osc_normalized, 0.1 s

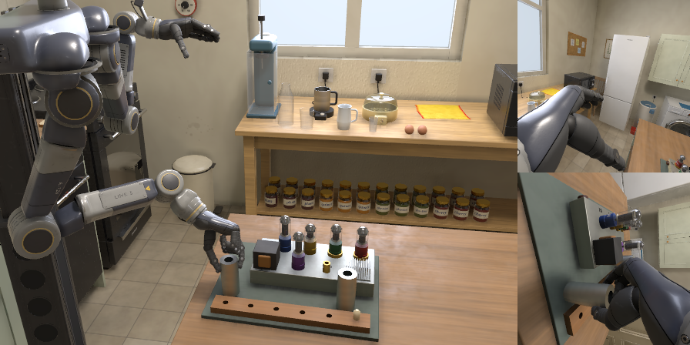R 368 -217 89, 8 -57 -82, 99 14 0, 21, tips 16 23 124, 14 73 125, 6 44 66, -10 40 59, -21 40 53. L 365 308 512, 58 -60 -55, -81 -44 -38, 96, tips 15 12 123, 21 -106 124, 4 -106 125, -13 -107 122, -28 -104 102. Base. Camera 281 -1220 797, 15 89 -42, 99 -17 -2

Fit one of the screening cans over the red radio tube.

[0.005, 0.002, 0.084, -0.001, 0.002, 0.008, 0.88, 0.000, 0.000, 0.000, 0.000, 0.000, 0.000, 0.000, 0.000, 0.000, 0.000, 0.000, 0.000, 0.000, 0.000, 0.000, 0.000, 0.000, 0.000, 0.000, 0.000, 0.000, -1.00, 0.000, 0.000, 0.000, 0.000, 0.000, 0.000, 0.000, 0.000, 0.000, 0.000, 0.000, 0.000, 0.000, 0.000, 0.000, 0.000, 0.000, 0.000]
